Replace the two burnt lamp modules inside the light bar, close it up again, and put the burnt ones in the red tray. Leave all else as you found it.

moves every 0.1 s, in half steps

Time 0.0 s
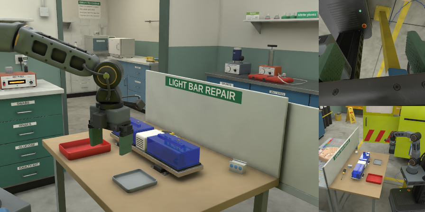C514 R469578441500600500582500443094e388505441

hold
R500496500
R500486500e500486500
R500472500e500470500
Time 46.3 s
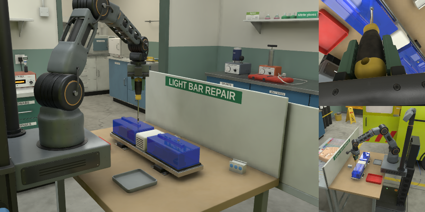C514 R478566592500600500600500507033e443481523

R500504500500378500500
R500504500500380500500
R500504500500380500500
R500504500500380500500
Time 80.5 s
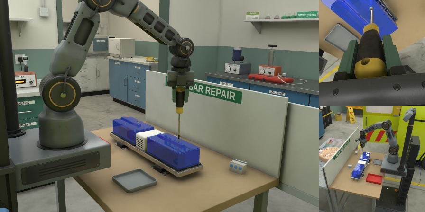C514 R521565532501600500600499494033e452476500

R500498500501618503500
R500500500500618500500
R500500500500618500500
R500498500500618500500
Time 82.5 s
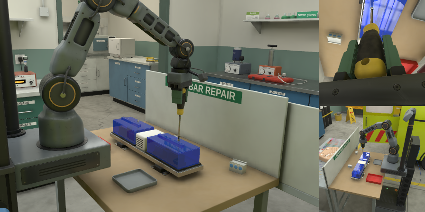C514 R521566532500600500458500409033e453476500

R500504500501380498500
R500504500501380498500
R502504501500380500500
R502504501500380500500
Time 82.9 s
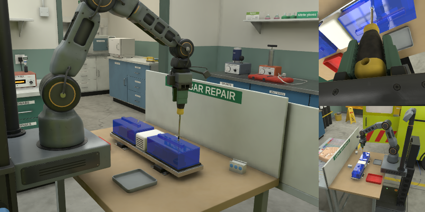C514 R521566532500600500543500410033e453476500

R500504500501380498500
R500504500501380498500
R500504500501380498500
R502504501501380498500
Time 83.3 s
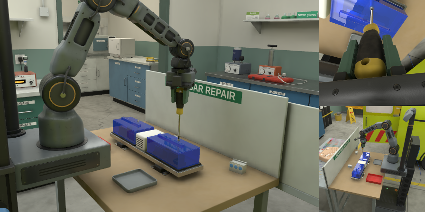C514 R521566532500600500593500464033e453476500

R500504500501380498500
R502504501500380500500
R501504503500378500500
R499504502501378498500
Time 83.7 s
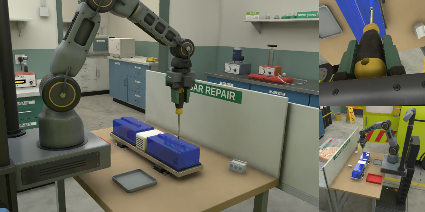C514 R521566532500600500588500548033e453476500

R500504500501380498500
R500504500501380498500
R502504501500380500500
R502504501500388500500
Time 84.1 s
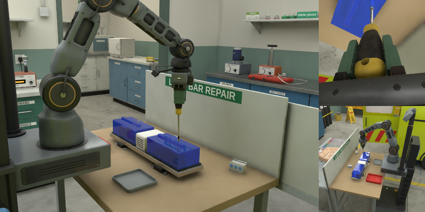C514 R521566532500600500519500598033e453476500

R500504500500428500500
R500504500501472498500
hold
hold
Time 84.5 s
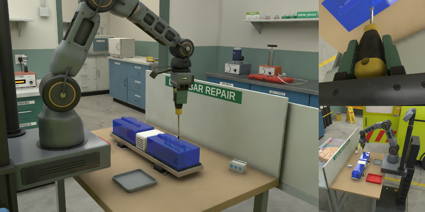C514 R521566532500600500477500597033e453476500

R500498500
R500494500500506500500
R500492500500548500500
R500496500500592500500
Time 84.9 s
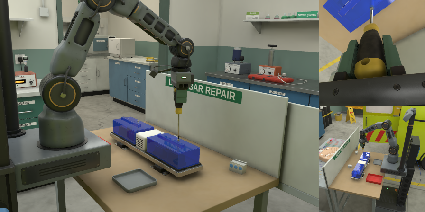C514 R521565532500600500491500600033e453476500

R500498500500614500500
R500500500502616501500
R500500500502618501500
R500500500499618502500
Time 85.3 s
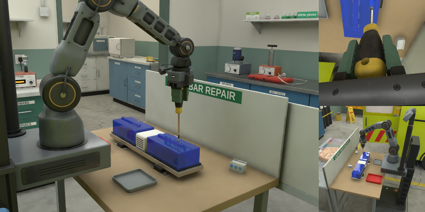C514 R521565532500600500569500572033e452476500

R500500500499618502500
R500500500500618500500
R500498500500618500500
R500498500500618500500
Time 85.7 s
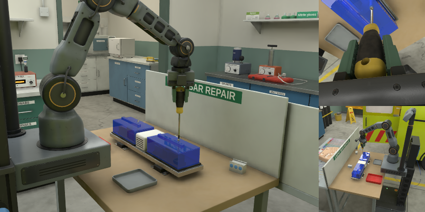C514 R521565532500600500600500494033e452476500

R500500500502618501500
R500500500502618501500
R500500500500618500500
R499500502500618500500
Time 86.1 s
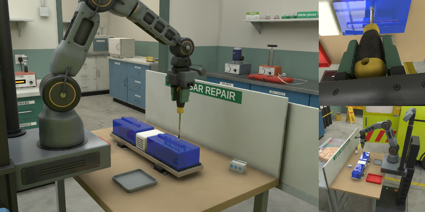C514 R521565532500600500560500420033e452476500

R499500502502618501500
R500498500502618501500
R500498500499618502500
R500500500499618502500
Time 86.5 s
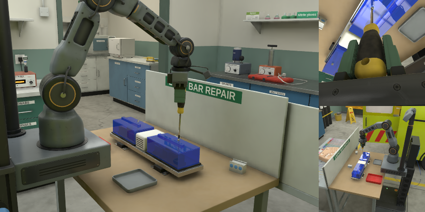C514 R521565532500600500477500403033e452476500

R500500500500618500500
R500500500500618500500
R500498500500618500500
R500500500500612500500
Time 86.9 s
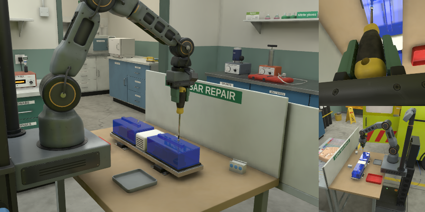C514 R521565532500600500411500455033e453476500

R500504500501570498500
R500510500501518498500
R500508500500456500500
R502504501500408500500
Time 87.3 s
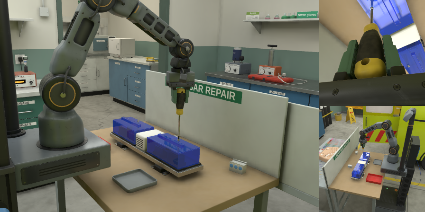C514 R521566532500600500404500471033e453476500

R500504500500386500500
R500504500500380500500
R500504500501380498500
R500504500500380500500
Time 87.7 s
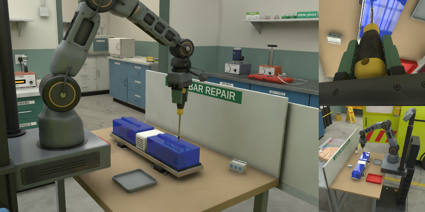C514 R521566532500600500458500409033e453476500

R500504500500380500500
R500504500501380498500
R500504500501380498500
R500504500500380500500
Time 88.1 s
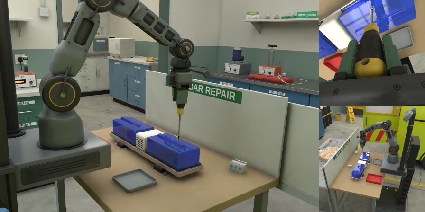C514 R520566532500600500542500409033e453476500

R502504501500380500500
R500504500501380498500
R500504500501380498500
R502504501500380500500
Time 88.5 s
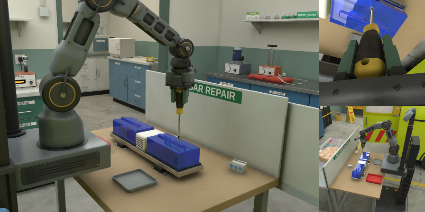C514 R520566532500600500593500464033e453476500

R502504501500378500500
R500504500501378498500
R500504500501380498500
R502504501500380500500
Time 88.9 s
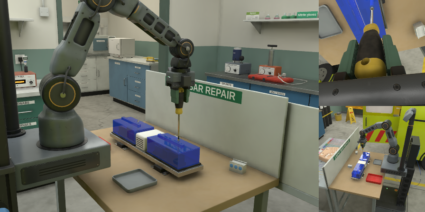C514 R521566532500600500582500557033e453476500

R502504501500380500500
R500504500501380498500
R500504500501380498500
R500504500500388500500
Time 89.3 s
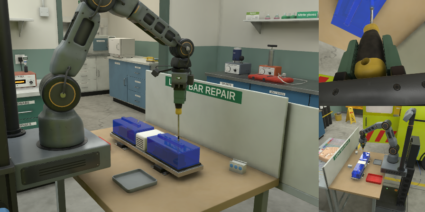C514 R521566532500600500520500598033e453476500

R502504501500428500500
R500504500500470500500
hold
hold
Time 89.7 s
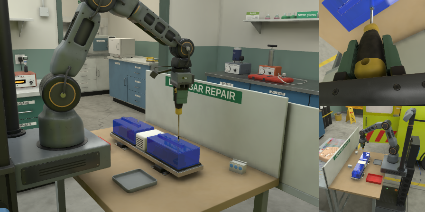C514 R521566532500600500477500597033e453476500

R500498500
R500494500500508500500
R500492500500548500500
R500494500500592500500
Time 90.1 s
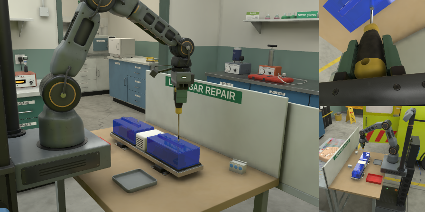C514 R521565532500600500483500599033e453476500

R500498500500614500500
R500500500500618500500
R498500499500618500500
R500500500502618501500
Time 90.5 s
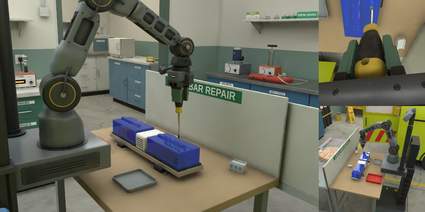C514 R521565532500600500561500579033e452476500

R500500500502618501500
R500500500500618500500
R498500499499618502500
R500500500500618500500
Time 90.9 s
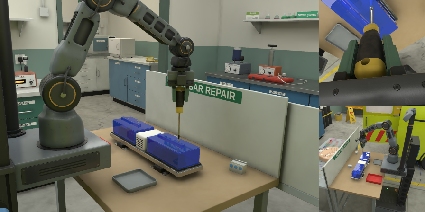C514 R521565532500600500600500494033e452476500

R500500500500618500500
R499498502502618501500
R499498502502618501500
R500500500500618500500
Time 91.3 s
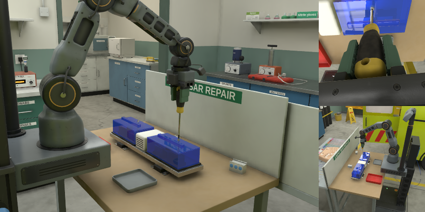C514 R521565532500600500560500420033e452476500

R500500500500618500500
R500500500502618501500
R500500500502618501500
R500500500499618502500
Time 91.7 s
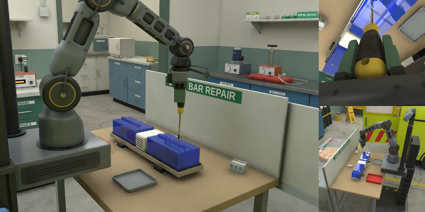C514 R521565532500600500477500403033e452476500

R500500500499618502500
R500498500500618500500
R500498500501618498500
R500500500500610500500
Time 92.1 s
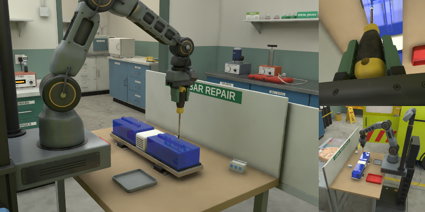C514 R521565532500600500411500455033e452476500

R502506501502570501500
R502510501500518500500
R500508500500456500500
R500504500501408498500
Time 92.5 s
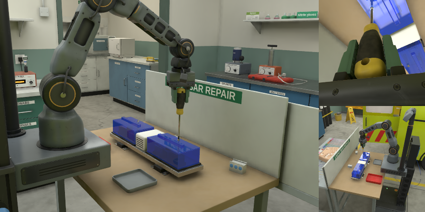C514 R521566532500600500404500471033e453476500

R500504500500386500500
R500504500500380500500
R500504500501380498500
R500504500501380498500
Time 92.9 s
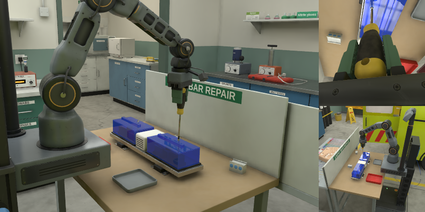C514 R521566532500600500458500409033e453476500

R500504500500380500500
R500504500500380500500
R500504500501380498500
R500504500501380498500
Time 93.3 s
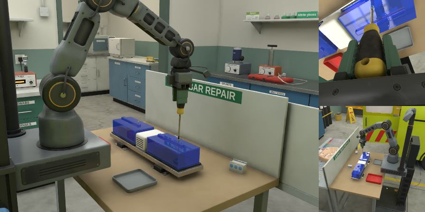C514 R521566532500600500532500405033e453476500

R500504500500378500500
R502504501500378500500
R500504500501380498500
R500504500501380498500
